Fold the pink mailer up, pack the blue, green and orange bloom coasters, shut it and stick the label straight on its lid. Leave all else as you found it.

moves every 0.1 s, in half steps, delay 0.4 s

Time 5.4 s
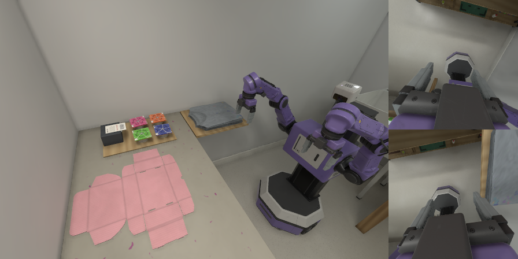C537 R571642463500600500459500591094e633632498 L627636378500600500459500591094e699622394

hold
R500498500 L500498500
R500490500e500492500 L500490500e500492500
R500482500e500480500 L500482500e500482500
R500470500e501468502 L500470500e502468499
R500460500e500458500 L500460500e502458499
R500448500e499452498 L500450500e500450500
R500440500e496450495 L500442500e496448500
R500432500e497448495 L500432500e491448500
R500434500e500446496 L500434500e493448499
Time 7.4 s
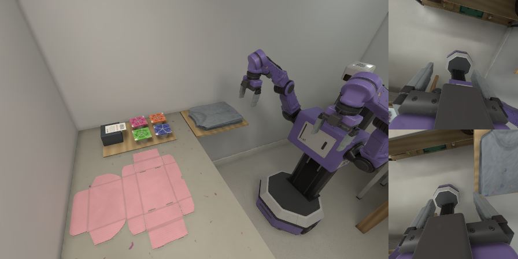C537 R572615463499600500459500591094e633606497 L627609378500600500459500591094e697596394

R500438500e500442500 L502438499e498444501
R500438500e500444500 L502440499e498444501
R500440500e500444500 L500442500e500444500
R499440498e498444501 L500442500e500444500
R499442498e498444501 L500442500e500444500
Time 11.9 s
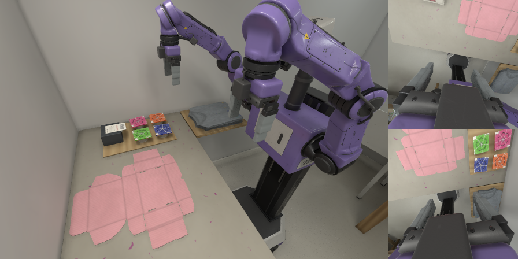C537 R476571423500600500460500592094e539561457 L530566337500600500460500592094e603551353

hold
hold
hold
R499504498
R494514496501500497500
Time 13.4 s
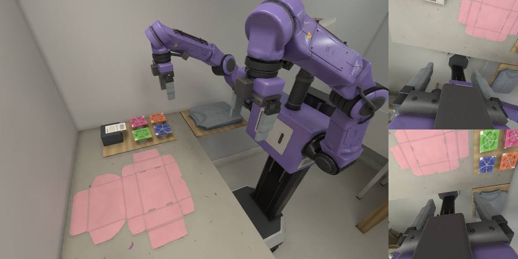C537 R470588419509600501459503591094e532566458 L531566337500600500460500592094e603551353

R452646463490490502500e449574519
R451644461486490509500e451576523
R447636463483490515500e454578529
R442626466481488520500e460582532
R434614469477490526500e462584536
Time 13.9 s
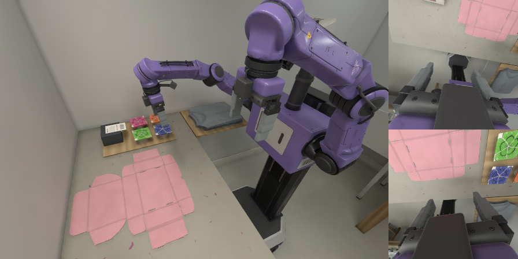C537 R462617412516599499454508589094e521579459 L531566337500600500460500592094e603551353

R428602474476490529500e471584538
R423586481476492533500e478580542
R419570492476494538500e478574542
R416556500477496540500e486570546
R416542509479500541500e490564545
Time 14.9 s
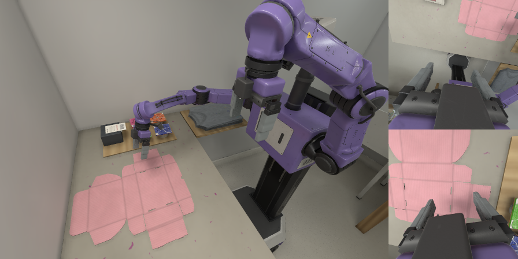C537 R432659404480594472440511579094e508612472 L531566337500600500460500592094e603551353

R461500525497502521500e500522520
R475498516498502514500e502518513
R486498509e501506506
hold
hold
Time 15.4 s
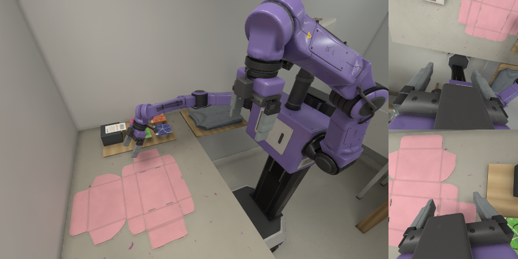C537 R419661409458584466439502579094e508622479 L531566337500600500460500592094e603551353

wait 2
L497504499
L491512500499500498500
L479526499498502496500e484508490
L464542499497502495500e473514484
L453558498497504493500e465520477
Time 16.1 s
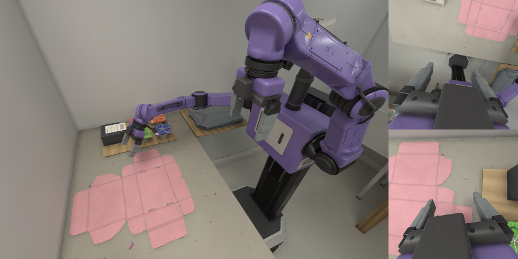C537 R416661411454582466440500580094e508624480 L531566337500600500460500592094e603551353

L441574497497506493500e457526474
L433588499495508494500e451532470
L424600498496510495500e444540467
L416610500496512500500e440548462
L410620501495514503500e438558458
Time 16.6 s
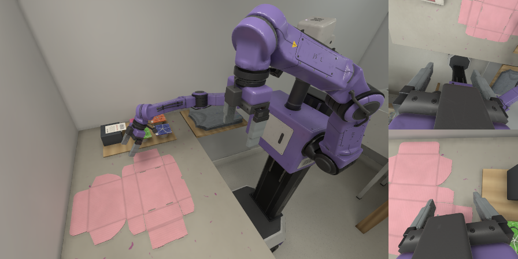C537 R416661411454582466440500580094e508624480 L526572337503600499461502592094e599553351

L404628503494514507500e438566458
L401632505497516512500e439572456
L398634504498516519500e443578454
L395632503500518522500e447586454
L394628501499516527500e454592458
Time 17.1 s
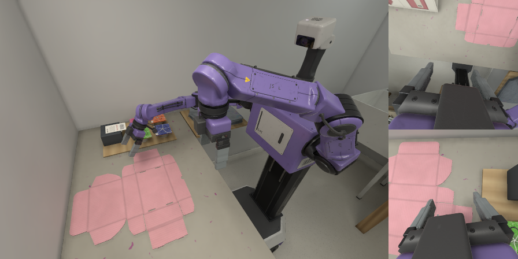C537 R416661411454582466440500580094e508624480 L510593337506600495468507595094e587562343

L395622499501516530500e459596460
R500500500 L399616492501512535500e470596459
L403606486502510537500e477600460
L411596480501508539500e483598459
L418586472501506539500e489592463
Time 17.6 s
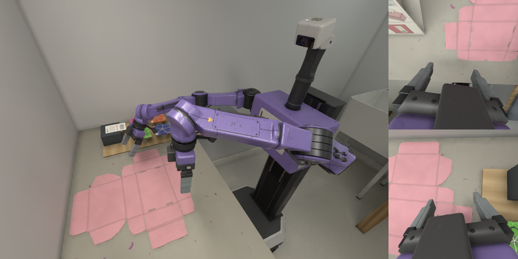C537 R416661411454582466440500580094e508624480 L488621338494600493479506598094e574579335

L426578464498502538500e494590468
L436570457497500537500e500580471
L446562455498498532500e504578476
L456552454496498529500e508568479
L466544456496498524500e507558481
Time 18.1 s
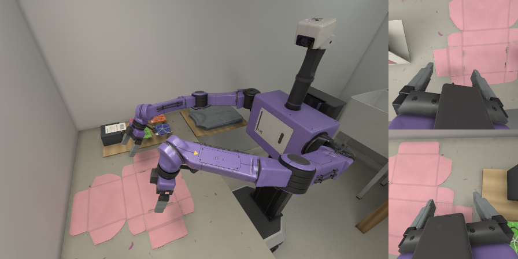C537 R416661411455582466440500580094e508624480 L469644335470595496486500599094e568600328

Re499500498 L474536459494498520500e508548485
L482528466496498515500e506538490
L489518476496498511500e506528493
L494510487
L497504495
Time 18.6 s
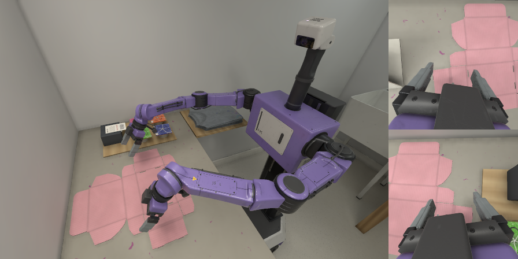C537 R416661411455582466440500580094e508624480 L457657326450586494486499599094e568616323

L499500498499500503500
hold
hold
hold
R498522501500500500460 L498522501499500503460
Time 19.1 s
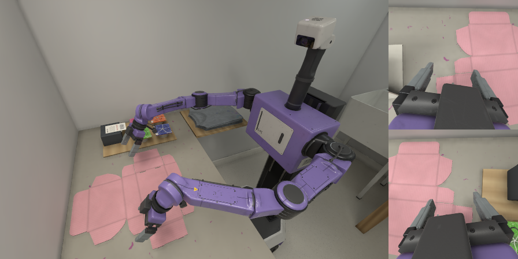C537 R416661411455582466440500580094e508624480 L455661321444582491484500599094e569621322

R495546503498500501460 L496546502498500505460
R492568502501500502460 L494568501499500507460
R492570502501500502460 L492570502500500509460
R494568501500500500460 L494568501500500509460
R496562502498500501481e505530491 L496562502499500507479e504536500
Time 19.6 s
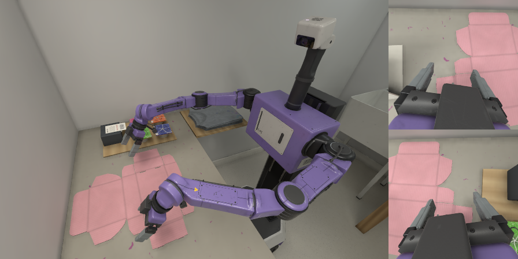C537 R416662411454582466440500580088e508624480 L454661321443582491484500599076e570622322

R496556502e505530491 L498556501
R498552501 L499550503
R498542501 L500542500
R500532500 L500534500
R502520499 L502520499
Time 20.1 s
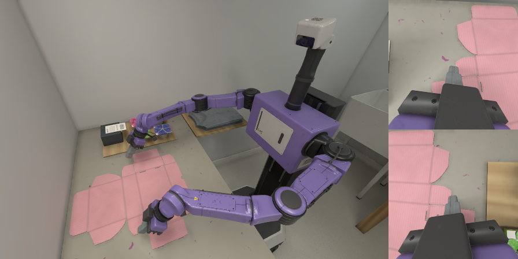C537 R415676411454582465440500580000e508629479 L453676321438578490484500599000e571628321

hold
hold
hold
R504504503 L505504502
R509504505 L511504504
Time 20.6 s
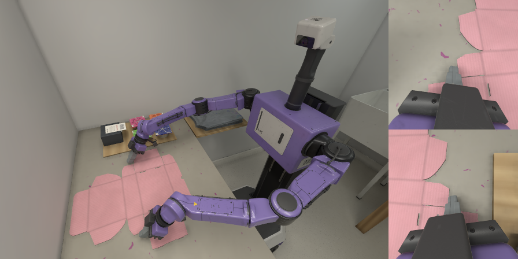C537 R414684411454582465440500580000e509633477 L453684321438578490484500599000e570632323

R519504507 L519504507
R527504510 L527504511
R536504510 L535504512
R541504512 L541504512
R554504512e510506559 L555506514
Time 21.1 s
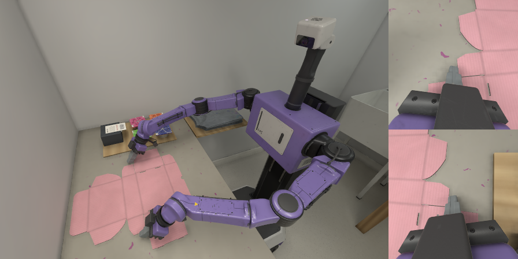C537 R415684411453581465440500580000e509633478 L453684321437577490484500599000e571632322

R571506515e516506572 L570506518e553500444
R586508519e520504579 L585506522501500497500e565504441
R596510521e523498582 L597508523e570506443
R601508521e526496578 L602508525
R605504521e529494575 L605506526
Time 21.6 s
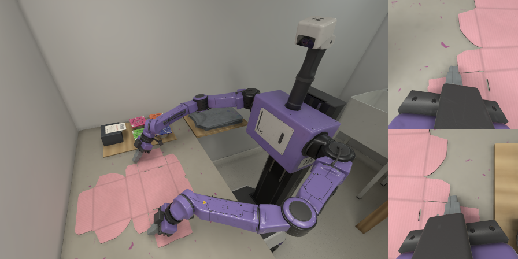C537 R423684414453581465440500580000e510633488 L461684324437577490484500599000e577632315

R608506522e531494570 L606508527
R608506522e530490563 L608508527
R608506522e533492560 L607508525
R608508522503498496500 L605504526
R610508523 L608506527
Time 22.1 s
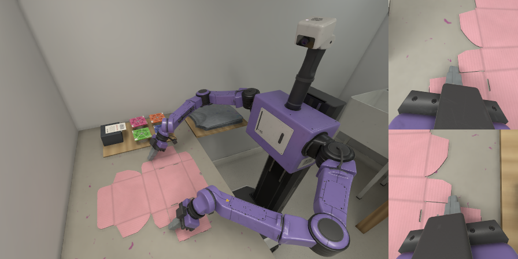C537 R443684418453581465440500580000e515633505 L482684329437577490484500599000e591632303

R608510522 L606508527
R603510522 L601506525
R600508519 L598506525
R593508518 L591508523501498497500
R582508514 L580508520e554502492
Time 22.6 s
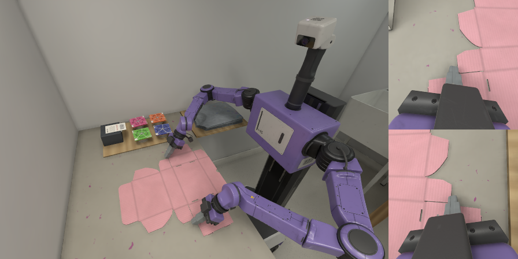C537 R463684422453581465440499580000e522631518 L502684333437577490484500599000e607631295

R567508510 L563506517
R552508507 L547506515
R536508505 L531506510
R521508501 L517506508
R511506499 L506502504
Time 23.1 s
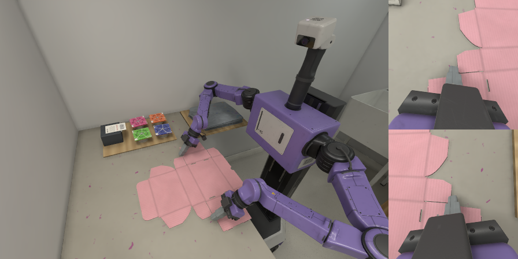C537 R484684427453581465440499580000e529628526 L523684338437577489483500599000e621629292

R503498496 L499496503
R497478495500500496500 L493476503501502497500
R492456493498504492500e494494496 L485454510500506496500
R482450491495518476500e483496482 L467450542500516487500
R475460490491536458510 L450466577499528474516
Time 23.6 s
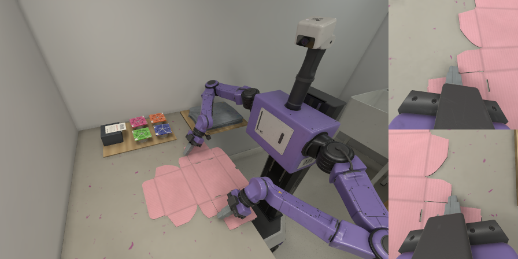C537 R489684428453581465440499580000e531627529 L528684340437577489483500599000e625629291

R468476489488550442507 L433484611495538462500e344494536
R464486488486558433507 L425496626495544456536e328494557
R464488488487560431500 L424498633495546456500e326488580
R465486488486562429507 L426496634497546455523e338482597
R467486487486562429500 L430496633496546458500e354484611
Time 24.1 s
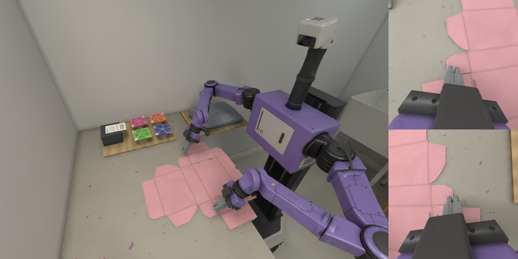C537 R487677426462587468451511587007e528627526 L522677347444583495493502600015e617627292

R468488489486562429506 L434496622497542461523e373486620
R465490488487560431500 L454498586499530474500e417494590
R466490489487560431506 L477498544500514487504
R467488487487562431500
R469486486487562431507
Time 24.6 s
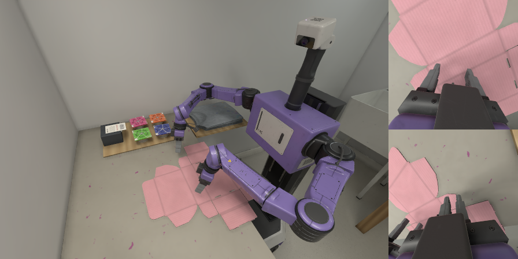C537 R479674424496595468505532595022e520626516 L506676375475597505527502596077e581624309

R467488487485562432500
R464488488485562432506 L500502500500500500500
R464488488485562432500
R465488488487562431506e494520478
R467488487485562432500
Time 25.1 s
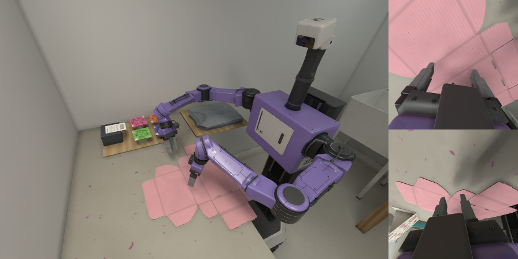C537 R472672421527585454561522576035e515626508 L502676383484598507536500593089e570623321

R467490487485562430513
R465490488485562430500
R466490489486558433500
R477492493491540453500
R488496497495522476500
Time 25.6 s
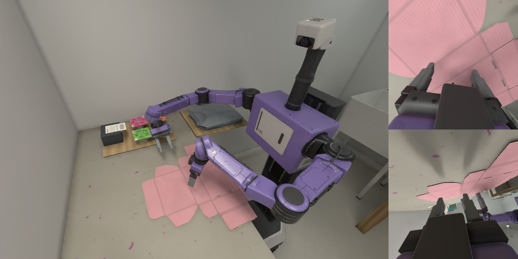C537 R465669419538564433590492543047e513629502 L502676383484598507537500593089e570623320

hold
hold
hold
B499500500
B491500500
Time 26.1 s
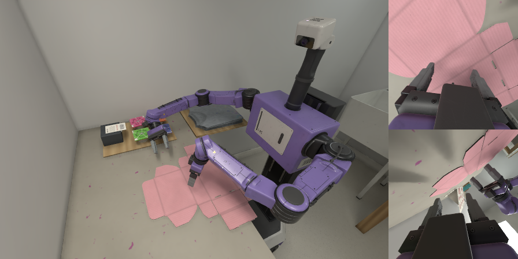C537 R459668417533542415589456512060e514632503 L502676383484598507537500593089e571623320

B476500500
B459500499
B448500499
B444500499
B447500500
B457500500
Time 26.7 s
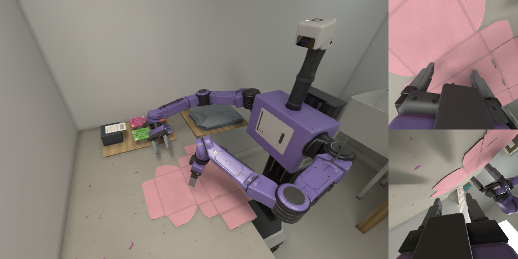C537 R460668418533542415589455512060e518632504 L503677384484599507536499593089e574623322

B473500500
hold
hold
hold
hold
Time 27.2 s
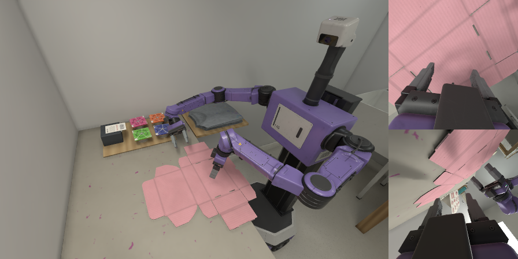C537 R486667429532542415589456512060e541632515 L530676395484598506537500593089e597623332

hold
R495492504 L496524506
R485492505500498500500 L487550506500498500500
R482494504 L486564507
L493552503e496530511
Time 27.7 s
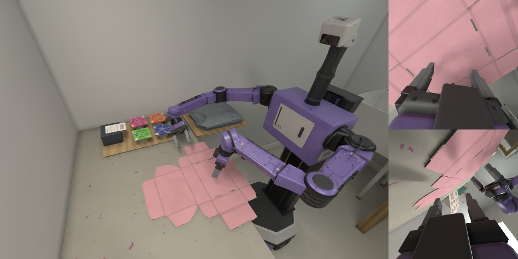C537 R488668430532542415589456512060e543632516 L531677396484599507537500593089e600623333

L498528501
L503512501
hold
hold
hold
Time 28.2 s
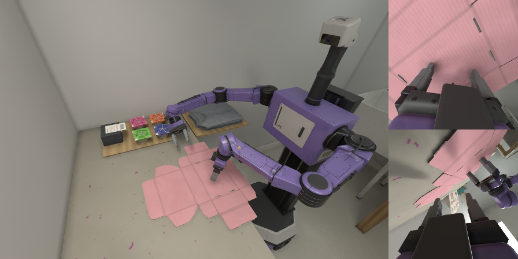C537 R486667431533542415589456513060e543631513 L529685397484599506536500593089e599627335

L500508500497500508500
R502502499 L496506502492500519500
R504502498 L496504502486500531500
L496502502481500540500e512500483
R501504502 L497502499478500546500
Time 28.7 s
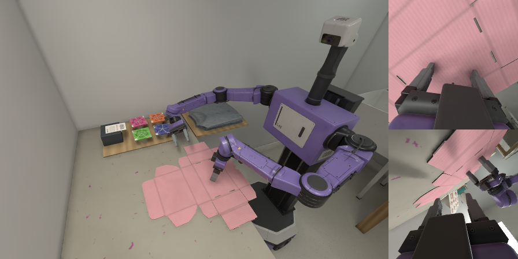C537 R486667431533542415589456513060e542631513 L529685397484598506536500593089e599628335

R500506500 L497502499477500550500e510508489
L499502498477500549500
R501504493497498499500 L497504499480500543500
R512506464487488495500 L497506499485500529500
R527506430476476491500 L495508498491500518500
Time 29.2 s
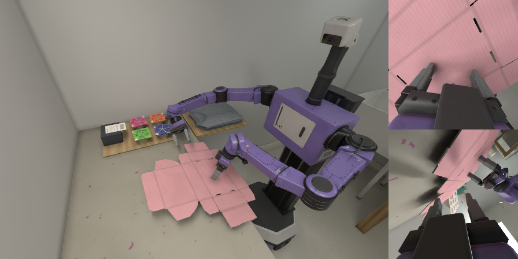C537 R487666431533542415589456513060e543631514 L529684397462593497534516593089e601627332

R538508402475472490500
R542502396481480493500
R540498411489488496500e497516457 L492514497502502499500
R534494431e500512482 L492514497505504497500
R521496459496498502500 L491516495512506497500
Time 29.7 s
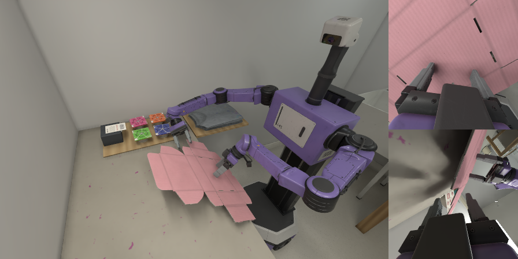C537 R490667426539536415587455520060e542633510 L530682398438577486526537589089e602627331

R509500478496498506500 L491518495517506494500
R500510491496498511500 L491520495523508493500
R497520495495494513491 L491522495530508493500e536526468
R496528497494494516500 L493524494535508495500
R499532498493492519483 L493526494538508495500
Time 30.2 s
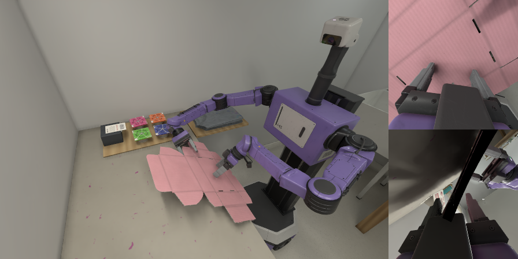C537 R498666409548527417583455533060e540637500 L530682398438578490528534590089e603627330

R504530500494490520500 L496526495537506498500
R509526500494486525488 L496526495533502500500
R512518501489484538500 L497526495525500506500
R515512504483482552485 L498524496518500509500
R519508508476486567500e514508562 L498522496512498512500
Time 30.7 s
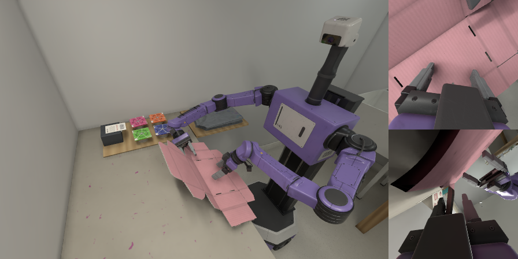C537 R498669408547529417586463536042e540638499 L530683398440580507534517592090e610631323

R526508512474492576500e523512586 L498522496508498512500
R528512513472496582500e536516600 L499522498506498508500
R531514514469500585500e543516599 L499522498503498507500
R529520515469500585500e547518591 L499522498503500505500
R527522514472502582500e548522577 L501522497503500505500
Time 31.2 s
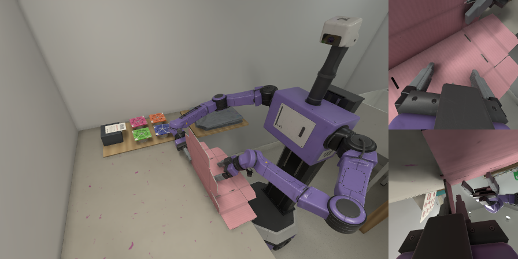C537 R501674409546536419588495547016e541639503 L530683397435572525536501593090e617635318

R520518510479502563500
R512514506487500537500 L501522497500500500500
R498504501500498500500
R488496497512496465500
R475486494525496426500
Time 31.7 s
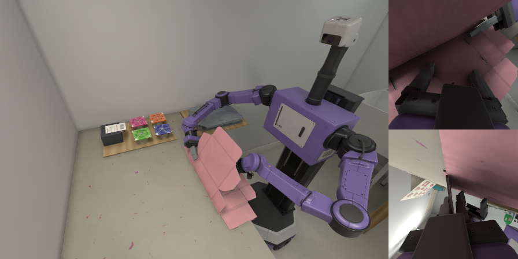C537 R507677411522539411572555542016e550643522 L530683397429564528536500593089e621638317

R464480495534498400506e447476412
R455480503538500389500e449478396
R448480516538504393512e457482394
R442484532532506414500
R435486546524508444507
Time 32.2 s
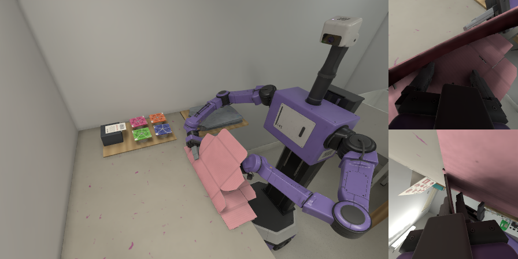C537 R507677412524539411573554543016e549642522 L530683397427563528536500593089e622639316

R428490558514494502500
R425496562505478553500
R427510548498462594500
R434526529494456609487
R444542504494452613500e498490501
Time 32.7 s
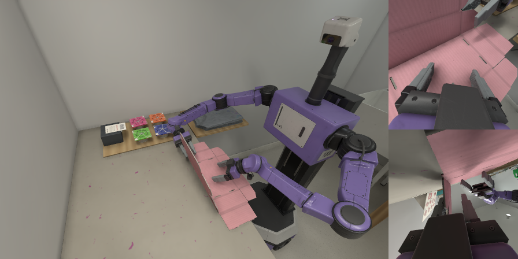C537 R496672416548534419588483545040e541638502 L530683397427563528536500593089e622639316

R456552487494454613469e501504530
R479556466494456605500e511514552
R501552455494464591500e512516563
R511536462496476562500e509514547
R507520477498488534500
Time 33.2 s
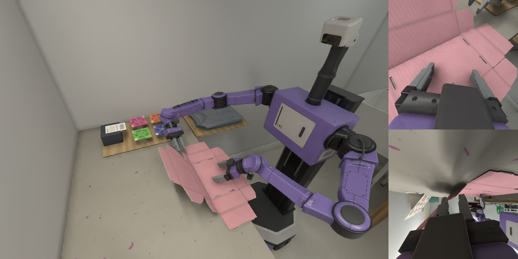C537 R483674425539559429571530564027e538632494 L530683397427563528536500593089e622639316

hold
hold
hold
R497502499
hold
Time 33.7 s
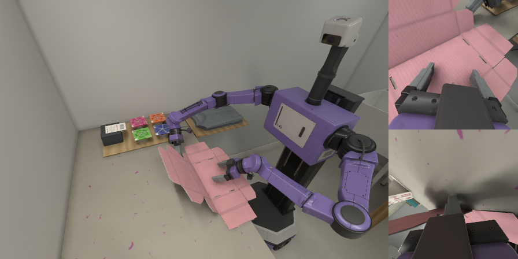C537 R482683418516573433527562574000e540634503 L530683397427563528536500593089e622639316

R495504498
hold
R495506498
hold
hold
R514490511500490504500
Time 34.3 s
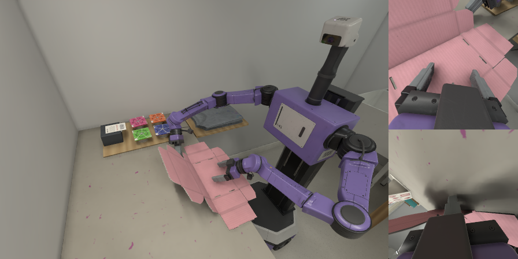C537 R482683418515573434526562574000e540634503 L530683397427563528536500593089e622639316

R532476520501480511500
R550464527501464522500
R563460521503452530500
R572462502500442533500e509490533
R572466479499440531500e504494514
R567472455499450525500e496496491
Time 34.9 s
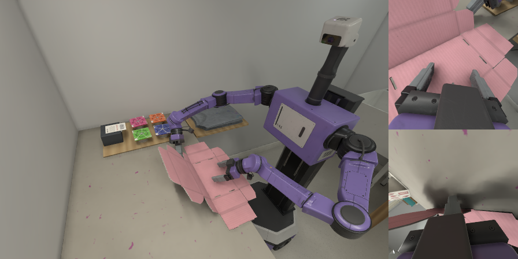C537 R484682419516573434521563575000e541634506 L530683397427563528536500593089e622639316

R557482438500464518500e490496474
R539496424498480510500e487502458
R523510418e488512446
R506520424
R495524438
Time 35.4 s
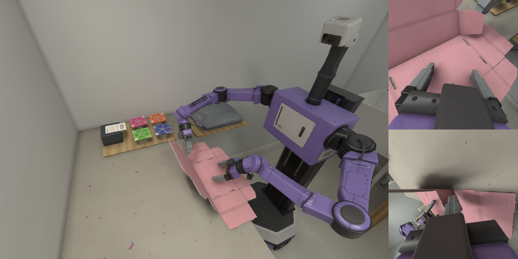C537 R498674419522578442478562575000e542631512 L530683397427563528536500593089e622639316

R491520462
R492508484 L498520496
R505476506 L497504499499498494500
R517444523 L495486498499494489500
R538428538497502499500 L492478497500480471500
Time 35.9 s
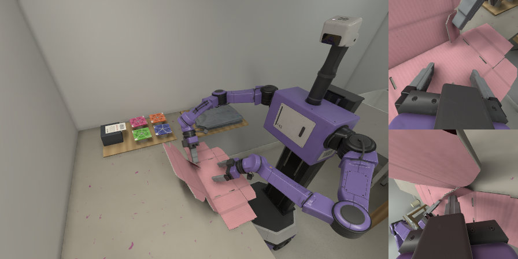C537 R503675404524579443468562572000e540632502 L530683397427563528536500593089e622639316

R556434549494502496500e517480578 L490474494500462453500e438458532
R580458562488502494500e533498602 L491484491501446433500e417448553
R599484573483502492500e549508618 L490494489501438422494e409444570
R614508581481504492500e569508631 L489500485501432413500e408438581
R622516584480504490500e583502633 L490500487501432413496e411442597
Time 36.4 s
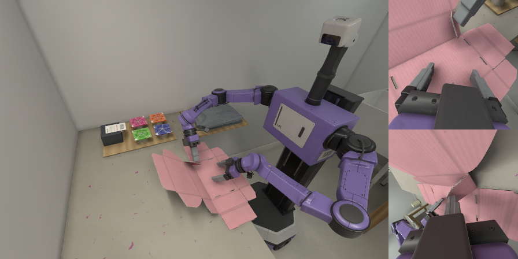C537 R505669404524579443469562572000e540629505 L529682397430567526533498594089e619636317

R626524580477506489500 L493502490501438422500e424458596
R625532573474508488500 L494508492501448436497
R622550557471518490500 L497520493500466458500
R615568541469528490500 L498532496500482478500
R602586518469538490500 L501536497
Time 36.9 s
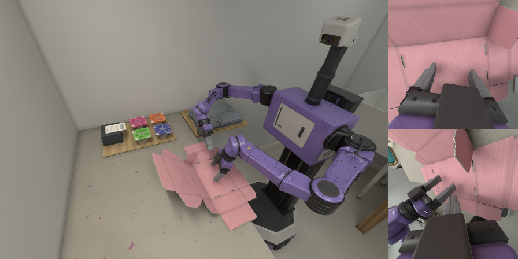C537 R525665419525571434474571565000e551629530 L526680394470595504485491599079e601625331

R583592503470542492500 L502534499
R552580493480538494500 L499524498500500500500
R524560491488530499500
R505542487496522500500 L500518500
R499534483496520500500 L499520498
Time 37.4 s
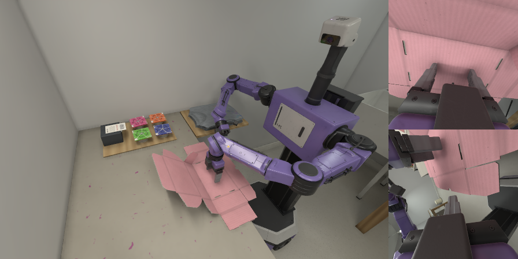C537 R548674430520555419485583553000e571624550 L526684393500600500460500592076e593623343

R498532481495518498500e477514484 L500522500
R494528478495522498500e465506477
R476526474497526499500e444494462
R463522473500530500500e438490454
R459502479504520500500e452478463
